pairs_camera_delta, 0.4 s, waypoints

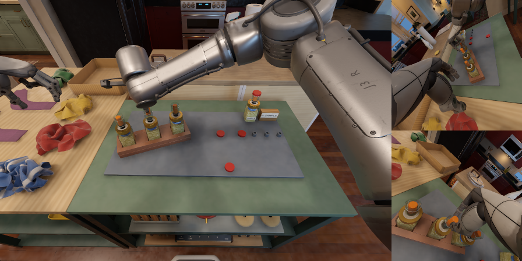R -188 -93 623, 0 69 72, -19 -71 68, 7, tips 16 34 134, 17 65 136, 7 47 75, -11 44 67. L -477 -91 495, 0 69 72, -85 38 -37, 67, tips 12 -9 134, 25 -93 136, 7 -93 135, -11 -43 71. Base. Head 0 46. Camera 599, 0 -69 -72

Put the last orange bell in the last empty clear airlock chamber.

R: position x=+0 y=+0 z=+0 grip=+1 thumb thumb_x=+0 thumb_y=+0 thumb_z=+0 index index_x=+0 index_y=+1 index_z=+0 middle middle_x=+0 middle_y=+0 middle_z=-1 ring ring_x=+0 ring_y=+0 ring_z=-1 | L: position x=+0 y=+0 z=+0 grip=+1 thumb thumb_x=+0 thumb_y=+0 thumb_z=+0 index index_x=+0 index_y=-1 index_z=+0 middle middle_x=-1 middle_y=-1 middle_z=+0 ring ring_x=+0 ring_y=-1 ring_z=+0 | base forward=+0 left=+0 turn_left=+0.0
